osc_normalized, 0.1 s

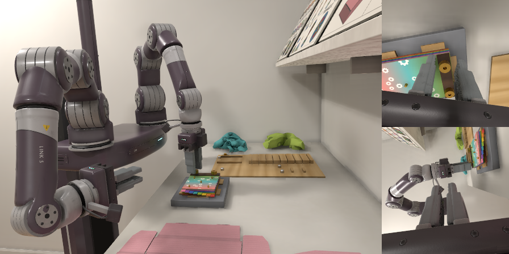R 290 -334 147, 26 97 2, 0 2 -100, 12. L 313 -15 69, -1 7 -100, 18 98 7, 32. Base. Camera 658 -898 356, -36 92 -16, 93 36 -6

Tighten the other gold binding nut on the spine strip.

[0.000, 0.000, 0.000, 0.000, 0.000, 0.000, 0.75, 0.000, 0.001, -0.005, -0.020, -0.001, 0.195, 0.33, 0.000, 0.000, 0.000]
